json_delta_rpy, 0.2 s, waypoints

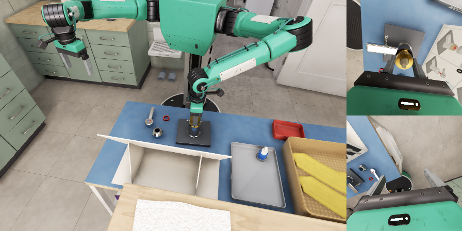R 699 -240 301, 0 0 -100, 0 -100 0, 110. L 594 252 116, 0 1 -100, 94 35 0, 47. Camera 1162 432 759, -61 -31 -72, -44 90 -1

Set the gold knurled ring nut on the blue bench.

{"right": {"position": {"x": -0.3, "y": 0.1, "z": 0.2}, "rotation": {"roll": 0.0, "pitch": -0.1, "yaw": 0.0}}, "left": {"position": {"x": 0.1, "y": 0.1, "z": 27.1}, "rotation": {"roll": 0.0, "pitch": -0.1, "yaw": -0.1}, "grip": 0.30}}
